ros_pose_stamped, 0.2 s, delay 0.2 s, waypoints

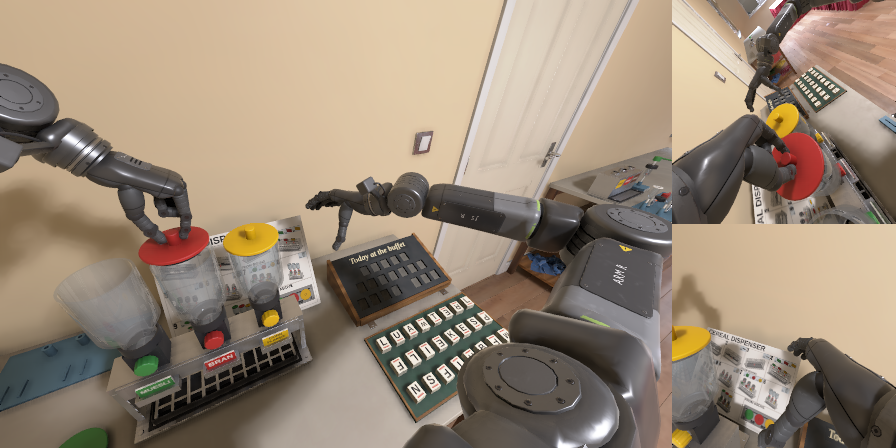R 464 -372 344, 35 49 -80, 94 -19 29, 96, tips 15 -22 117, 21 116 118, 4 116 119, -13 117 116, -28 112 97. L 494 -85 438, -1 0 -100, 27 96 0, 8, tips 15 -29 124, 16 -59 126, 7 -45 63, -10 -43 56, -22 -42 51. Base. Head -41 32. Camera 65 -64 677, 63 -56 -55, -66 -75 1
right_pose: {position: {x: 0.4638, y: -0.3720, z: 0.3444}, orientation: {x: -0.705, y: -0.634, z: -0.309, w: 0.069}}
right_gripper: {position: 0.0960}
right_thumb: {thumb_x: 0.0149, thumb_y: -0.0222, thumb_z: 0.1173}
right_index: {index_x: 0.0210, index_y: 0.1161, index_z: 0.1182}
right_middle: {middle_x: 0.0041, middle_y: 0.1163, middle_z: 0.1192}
right_ring: {ring_x: -0.0126, ring_y: 0.1168, ring_z: 0.1157}
right_little: {little_x: -0.0277, little_y: 0.1122, little_z: 0.0966}
left_pose: {position: {x: 0.4942, y: -0.0851, z: 0.4376}, orientation: {x: -0.135, y: -0.991, z: 0.000, w: 0.003}}
left_gripper: {position: 0.0077}
left_thumb: {thumb_x: 0.0151, thumb_y: -0.0292, thumb_z: 0.1244}
left_index: {index_x: 0.0156, index_y: -0.0589, index_z: 0.1256}
left_middle: {middle_x: 0.0069, middle_y: -0.0449, middle_z: 0.0631}
left_ring: {ring_x: -0.0101, ring_y: -0.0429, ring_z: 0.0559}
left_little: {little_x: -0.0218, little_y: -0.0415, little_z: 0.0511}
base: {forward: 0.0000, left: 0.0000, turn_left: 0.000}
head: {pan: -0.723, tilt: 0.565}

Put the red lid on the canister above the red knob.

right_pose: {position: {x: 0.4637, y: -0.3715, z: 0.3450}, orientation: {x: -0.709, y: -0.632, z: -0.305, w: 0.073}}
right_thumb: {thumb_x: 0.0149, thumb_y: -0.0224, thumb_z: 0.1172}
right_index: {index_x: 0.0210, index_y: 0.1167, index_z: 0.1175}
right_middle: {middle_x: 0.0041, middle_y: 0.1169, middle_z: 0.1194}
right_ring: {ring_x: -0.0126, ring_y: 0.1169, ring_z: 0.1156}
right_little: {little_x: -0.0280, little_y: 0.1137, little_z: 0.0953}
left_pose: {position: {x: 0.4958, y: -0.0850, z: 0.4298}, orientation: {x: -0.134, y: -0.991, z: 0.001, w: 0.000}}
left_gripper: {position: 0.0000}
left_thumb: {thumb_x: 0.0162, thumb_y: -0.0410, thumb_z: 0.1213}
left_index: {index_x: 0.0174, index_y: -0.0489, index_z: 0.1222}
left_middle: {middle_x: 0.0069, middle_y: -0.0449, middle_z: 0.0630}
left_ring: {ring_x: -0.0102, ring_y: -0.0432, ring_z: 0.0557}
left_little: {little_x: -0.0214, little_y: -0.0415, little_z: 0.0511}
base: {forward: -0.0003, left: 0.0001, turn_left: 0.000}
head: {pan: -0.722, tilt: 0.565}
